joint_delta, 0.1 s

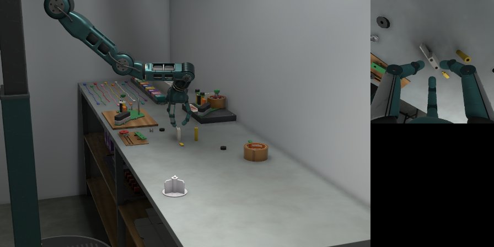R joints 17 41 48 34 -111 61, 546 -80 879, 0 0 -100, 33 -94 0, 38, tips 0 -28 152, 24 14 153, -24 14 153. Torso joints 751. Base. Camera -117 -2298 1526, 29 92 -27, 95 -30 0

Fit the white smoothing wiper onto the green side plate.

R500496522504485511499t500500500i500500500m500500500 T488
